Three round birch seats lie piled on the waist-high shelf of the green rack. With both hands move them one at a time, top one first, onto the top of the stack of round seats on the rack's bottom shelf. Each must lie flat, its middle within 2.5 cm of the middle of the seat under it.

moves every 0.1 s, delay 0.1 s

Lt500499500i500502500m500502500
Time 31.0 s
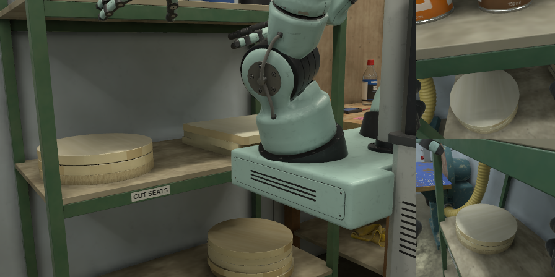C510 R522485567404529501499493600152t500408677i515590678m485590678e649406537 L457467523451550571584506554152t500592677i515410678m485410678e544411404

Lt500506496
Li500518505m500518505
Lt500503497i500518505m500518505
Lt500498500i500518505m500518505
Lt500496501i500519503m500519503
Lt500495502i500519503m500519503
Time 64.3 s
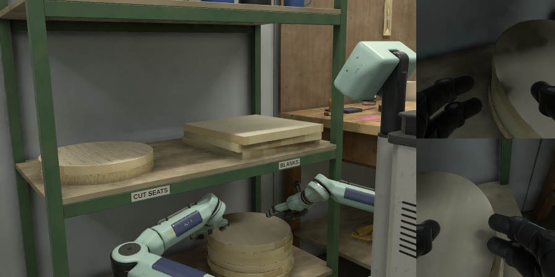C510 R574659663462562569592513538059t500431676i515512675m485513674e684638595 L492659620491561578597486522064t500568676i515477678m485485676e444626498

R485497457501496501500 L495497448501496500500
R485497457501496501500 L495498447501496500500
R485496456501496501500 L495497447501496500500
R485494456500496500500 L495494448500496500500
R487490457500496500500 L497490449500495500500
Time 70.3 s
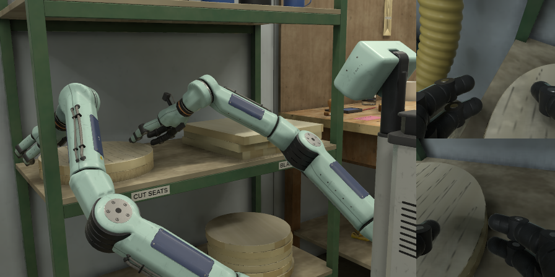C510 R448564602432558544562514577059t500431676i515512675m485513674e572569567 L371564551433558547548486587064t500568676i515477678m485485676e446581457

R492506495 L518506510500509500500
R492500492500498500500 L519501510499510500500
R493500492501498499500 L520500512498511500500
R495501492502497498500 L522500513498511501500
R494501489502497498500 L523502513499511501500
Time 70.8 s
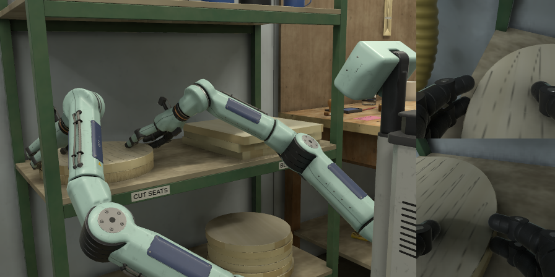C510 R445565598431559543560512579062t500431676i515512675m485519675e569570566 L379565555440558556562490578074t500568676i515477678m485465681e445583454

R494502489502497499500m500494499 L524502514499511500500e497506501
R493502487502496499500 L526503514498511499500m500526494e498505503
R492503486502496499500 L528504515498512499500t500503500e498505502
R491504484502496499500 L529505515499512499500t500506501e497505501
R489505483501496499500 L531505515498512500500t500506501e498505501
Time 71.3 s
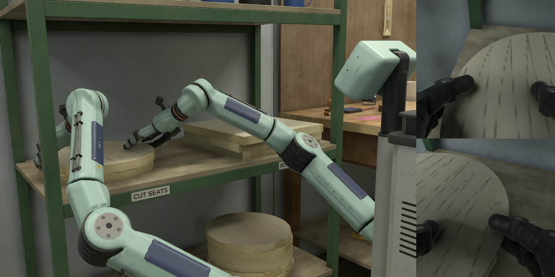C510 R444564595431558544557506582069t500432676i515512675m485535679e569569564 L387564558448557564575494566088t500568677i515477678m485437682e443586453

R488506483501496499500t500496501 L534505516497512500500t500506500
R488504482501496499500t500494501 L534504516497512500500t500508499
R487501482500496499500t500493500 L534500516497512500500t500510498
R488495484t500491499 L530493515497509500500
R488487485 L522485512t500493500
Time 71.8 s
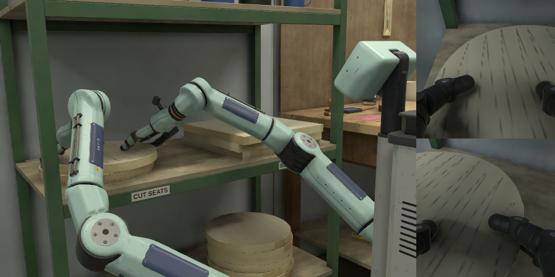C510 R443563592433560544557503582092t500424677i515512675m485564681e566568560 L396564562458559569584495555107t500578676i515477678m485420678e443586453

R490481485t500502500 L517478510t500485500
R491478483t500507500 L515475507t500486501
R491484483t500508500 L515481506t500489501
Rt500509500 Lt500494502
Rt500507500 L514493506t500499502
